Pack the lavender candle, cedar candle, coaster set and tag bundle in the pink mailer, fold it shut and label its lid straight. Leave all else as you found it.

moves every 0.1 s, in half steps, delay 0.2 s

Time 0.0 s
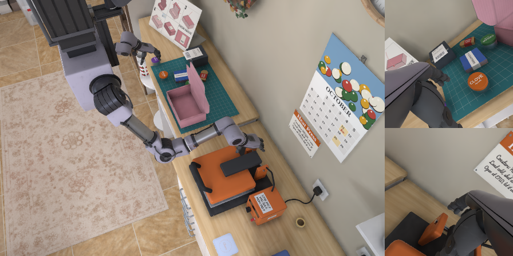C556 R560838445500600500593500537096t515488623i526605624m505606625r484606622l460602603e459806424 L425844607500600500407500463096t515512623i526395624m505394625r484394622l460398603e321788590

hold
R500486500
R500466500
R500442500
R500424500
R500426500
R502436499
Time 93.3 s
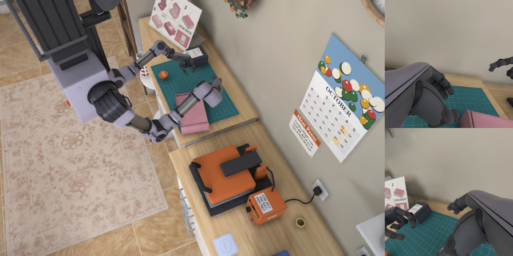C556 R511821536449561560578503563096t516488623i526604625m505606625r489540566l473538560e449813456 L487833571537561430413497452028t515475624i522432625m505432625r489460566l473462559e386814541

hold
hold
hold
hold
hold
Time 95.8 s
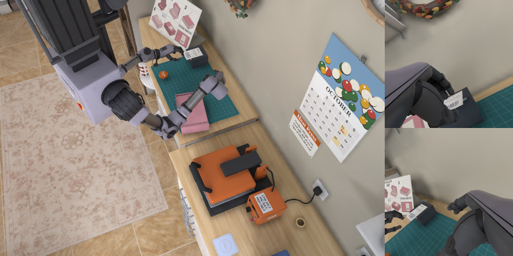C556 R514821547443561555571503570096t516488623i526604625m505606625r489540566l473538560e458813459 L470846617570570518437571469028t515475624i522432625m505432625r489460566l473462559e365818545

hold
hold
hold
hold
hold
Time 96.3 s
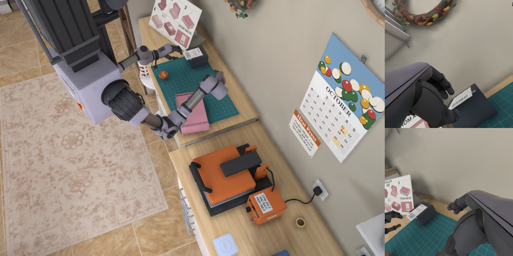C556 R514821547443561555571503570096t516488623i526604625m505606625r489540566l473538560e458813459 L469848622571564528440577477028t515475624i522432625m505432625r489460566l473462559e362817550

L512510504
L523520508
L532522510
L532520510
L531512511
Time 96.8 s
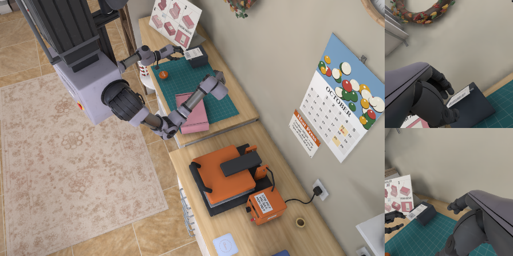C556 R514821547443561555571503570096t516488623i526604625m505606625r489540566l473538560e458813460 L472851623571564528440577477028t515475624i522432625m505432625r489460566l473462559e365816551

L529504512
L524500510
L520500507
L512500504
hold
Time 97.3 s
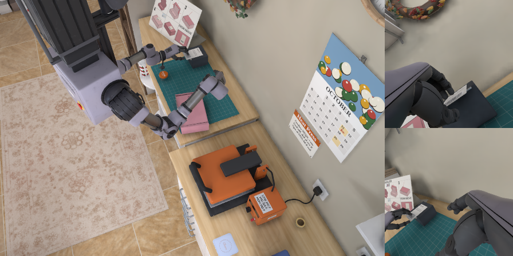C556 R514821547443561555571503570096t516488623i526604625m505606625r489540566l473538560e458813460 L479853625571564528440577477028t515475624i522432625m505432625r489460566l473462559e373813556

hold
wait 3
L499500503
hold
hold
hold
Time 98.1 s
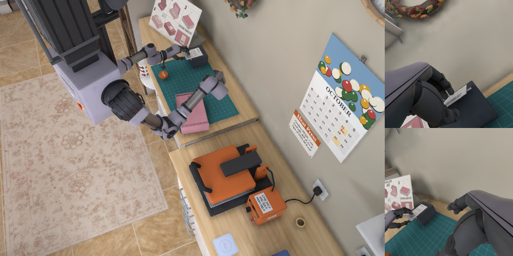C556 R514821547443561555571503570096t516488623i526604625m505606625r489540566l473538560e458813459 L480853626571564528440576477028t515475624i522432625m505432625r489460566l473462559e375812557

Lt500498500i500502500m500501500
Lt500495500i500505500m500505500
Lt500495500
Lt500495500i500505500m500505500
Lt500496500i500505500m500505500
Lt500496500i500505500m500505500
Lt500496500i499505500m500505500
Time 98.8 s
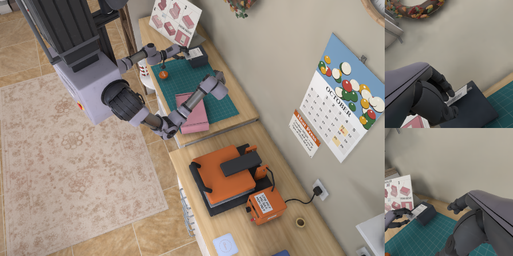C556 R514821547443561555571503570096t516488623i526604625m505606625r489540566l473538560e458813459 L480853626571564528440576477016t515469624i522438625m505437625r489460566l473462559e375812557

Lt500496500i499506500m500505500
Lt500495500i499506500m500505500
Lt500499500i500502500m500501500
Lt501494497i500503498m500502498r500500499
Lt501488496i500505497m500505497r500500497l500500497
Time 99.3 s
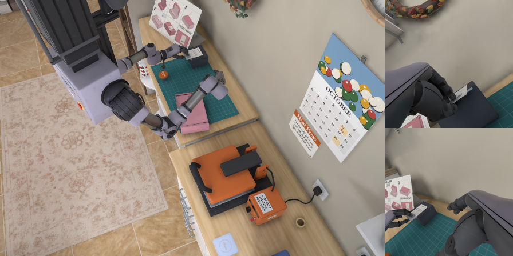C556 R514821547443561555571503570096t516488623i526604625m505606625r489540566l473538560e458813459 L480852626571564528440577477006t515465625i521444626m505443626r489460566l473462559e375812557

Lt501486495i499507497m500507496
L497504499500500500500t501489496i499508497r500500497
Lt501492497m500508496r500500497l500500498
Lt501494498i499509497l500500498
Lr500500497l500500498
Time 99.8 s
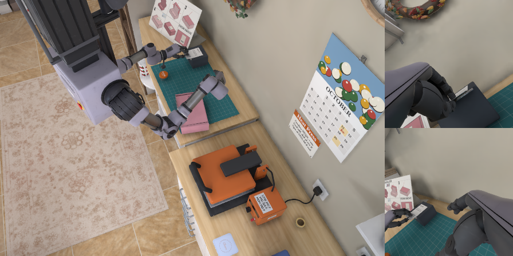C556 R514821547443561555571503570096t516488623i526604625m505606625r489540566l473538560e458813459 L480852626572564528441577477000t515458622i521444625m505443625r489460562l473462556e375812557

L499504498l500499498
L499496498r500499497l500499498
L499484498
L499474498t501493498m500506498r500499498l500499498
L497466499t501492498m500504499r500499498
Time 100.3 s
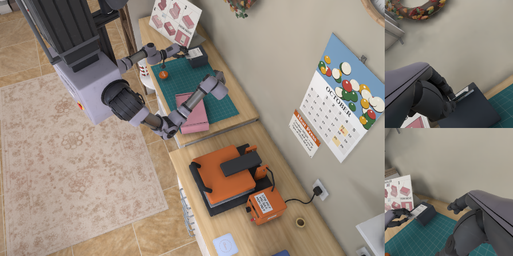C556 R514821547443561555571503570096t516488623i526604625m505606625r489540566l473538560e458813459 L480851626572564528440577477000t515459623i521446625m505446624r488459558l473461553e375812557

L497460499t501492497
L500458500r500499499l500499499
L500454500500498500500t501491497i499506498m500504498
L500452500r500499500
L502446499
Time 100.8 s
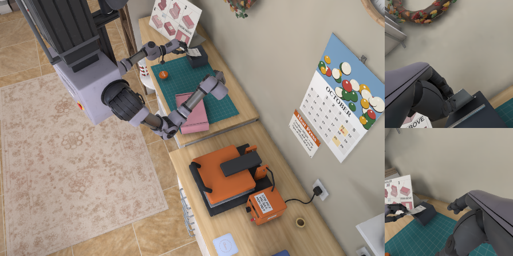C556 R514821547443561555571503570096t516488623i526604625m505606625r489540566l473538560e458813459 L480841626571564528440577477000t515459623i521447625m505447624r488458556l472460551e374814553

L502444499500500500500
L500450500
L500458500
L500474500
hold
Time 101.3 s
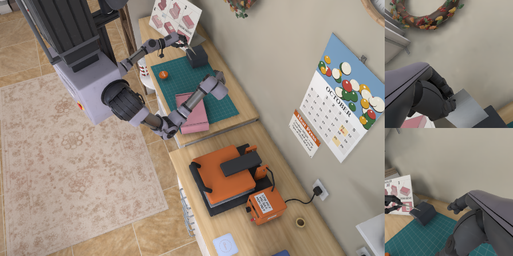C556 R514821547443561555571503570096t516488623i526604625m505606625r489540566l473538560e458813459 L480828626571565528440576476000t515459623i521447625m505448624r488457556l472460551e374815550

hold
hold
B498498496
Li499507497m500504499 B492490486
B483479472
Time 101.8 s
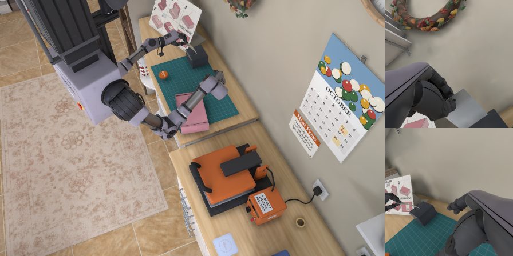C556 R514821547443561555571503570096t516488623i526604625m505606625r489540566l473538560e458813459 L480826626571565528440576476000t515459623i521447625m505448624r488457556l472460551e375815550

B474468458
L501504493 B467460447
B461454438
B459453436
B459453435
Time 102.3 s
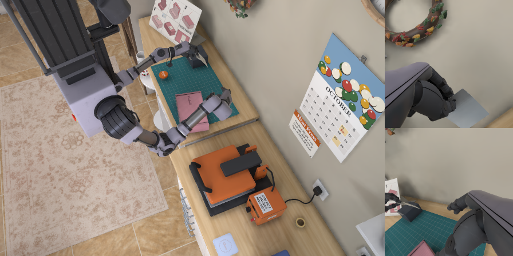C556 R523821510451561562580503560096t516488623i526604625m505606625r489540566l473538560e456813436 L500826593574564518437576485000t515459623i521448625m505448624r488457556l472460551e384815535

B463457441
B469462449
B476471461
B484481474
B494492489
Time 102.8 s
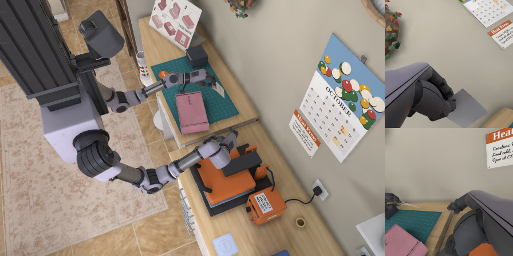C556 R526821450466561571591503542096t516488623i526604625m505606625r489540566l473538560e444813391 L521826536576565502435576498000t515459623i521448625m505448624r488457556l472460551e395815503

hold
hold
hold
hold
hold
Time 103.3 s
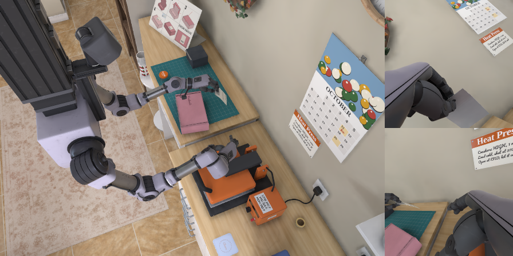C556 R525821442468561572592503539096t516488623i526604625m505606625r489540566l473538560e441813382 L523826528576564500436576500000t515459623i521448625m505448624r488457556l472460551e397815496

hold
L471500493500496500500
L442500485500490500500
L417504478500486500500
L406502476500486500500
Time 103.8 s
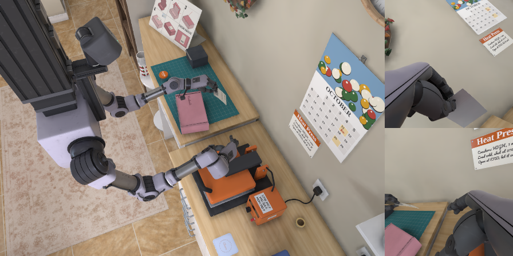C556 R525820442468561572592503539096t516488623i526604625m505606625r489540566l473538560e441813382 L519826527576565501435576499000t515459623i521448625m505448624r488457556l472460551e395816495

L399500475499484498500
L399502475499484498500
L413502478500486500500
L428500482500488500500
L461500490
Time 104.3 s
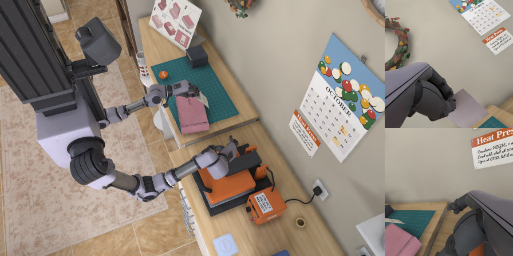C556 R525821442468561572592503539096t516488623i526604625m505606625r489540566l473538560e441813382 L494826521576564512436577490000t515459623i521448625m505448624r488457556l472460551e372821482

L485502495
hold
hold
L500500500
hold
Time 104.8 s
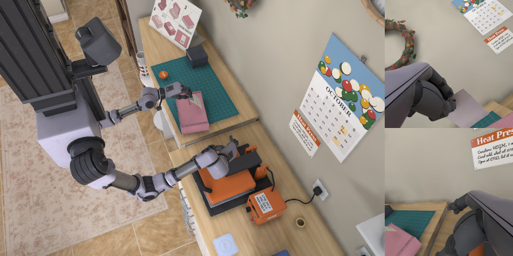C556 R525821442468561572592503539096t516488623i526604625m505606625r489540566l473538560e441813382 L487826519575564515437577487000t515459623i521448625m505448624r488457556l472460551e363821475

hold
L501500502
hold
hold
hold
